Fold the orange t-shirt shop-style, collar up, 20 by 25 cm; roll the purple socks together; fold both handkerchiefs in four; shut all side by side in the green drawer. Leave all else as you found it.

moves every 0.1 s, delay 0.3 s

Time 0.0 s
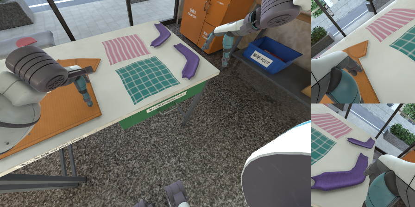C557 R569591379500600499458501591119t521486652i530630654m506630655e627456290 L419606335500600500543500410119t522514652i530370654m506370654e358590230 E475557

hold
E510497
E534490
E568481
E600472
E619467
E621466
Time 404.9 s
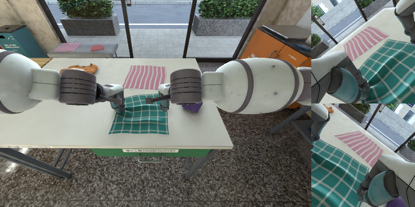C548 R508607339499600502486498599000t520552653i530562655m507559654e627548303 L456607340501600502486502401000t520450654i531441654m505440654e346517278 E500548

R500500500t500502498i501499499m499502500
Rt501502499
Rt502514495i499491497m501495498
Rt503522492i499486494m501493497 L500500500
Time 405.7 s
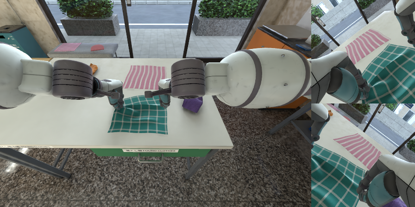C548 R508602339500600502486498599000t520554652i532564654m505563654e627545303 L456601339500600502486502401000t520450654i531441654m505440654e345516277 E500548

R493506507t500477502i501517502m500516501
R494507506i499512500m501508499
R496508504i499505499
R498508502t501499500
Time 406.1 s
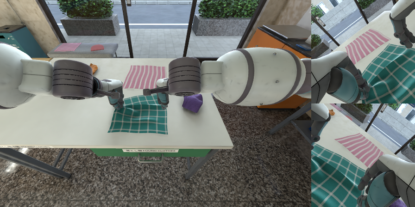C548 R505604342500600500485500599022t520538653i532579655m505581655e626545304 L456602339500600502486502401000t520450654i531441654m505440654e345516277 E500548

R499509501i499500500
R500509500
R500509500
R500508500t501501501i500499500e499501500
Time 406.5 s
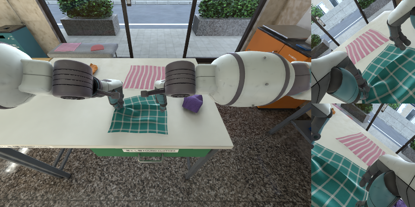C548 R504607343500600500485500599036t520529653i531586655m506585655e624548305 L456601339500600502486502401000t520450654i531441654m505440654e345516277 E500548

R500507500
R500505500t500501500
L500500500
hold
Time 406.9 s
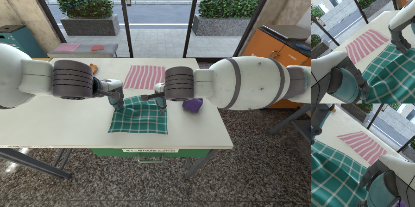C548 R504611343500600500485500599035t521530653i530585655m506585655e624550305 L456602339500600502486502401000t520450654i531441654m505440654e345517277 E500548

R500500500
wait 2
R500504500
R500507500
R500508500
R500506500
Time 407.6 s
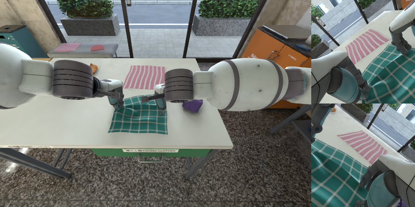C548 R504612343500600500485500599034t521531653i530585655m506585655e624550305 L456602339500600502486502401000t520450654i531441654m505440654e346516277 E500548

R500504500
hold
hold
Rt500501500i500497500m500498500
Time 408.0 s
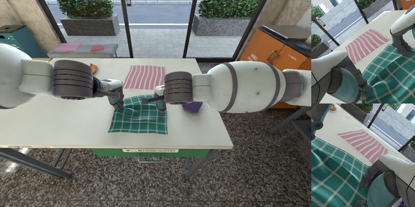C548 R504614343500600500485500599034t521531653i530585655m506585654e623552305 L456602339500600502486502401000t520450654i531441654m505440654e345516277 E500548

Rt500505500i500494500m500495500
Rt500508500
Rt500507500i500493499m500495500
Ri500494500m500495500
R501505501500500499500t501506500i500496500m500495500
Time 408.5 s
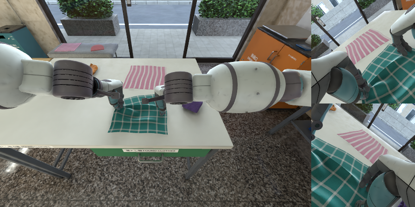C548 R504614344499600500485500599030t521532653i530582655m506582654e624552305 L456602339500600502486502401000t520450654i531441654m505440654e345517277 E500548

hold
Rt501508498i500496498m500498499
R500505501t502519494i499488496m500495498
Rt502524492i499485495m500493497
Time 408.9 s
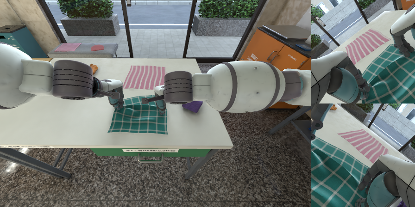C548 R504614343500600499485501599020t521535654i530576655m506576654e623552306 L456602339500600502486502401000t520450654i531441654m505440654e345517277 E500548

Rt501517495i500490497m500495498
Rt500506498i500497499m500498500
Rt500502500i500498500m500501501
Rt500499501i500500501
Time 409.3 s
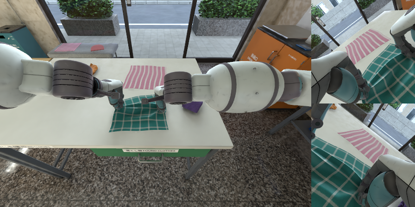C548 R504615343500600499485501599000t523551649i529565652m506570652e623552305 L456602339500600502486502401000t520450654i531441654m505440654e345516277 E500548

Rt500497501i500501501m500501501
Rt500495502i500503502m500502502
Rt499492503i500505502m500502502
hold
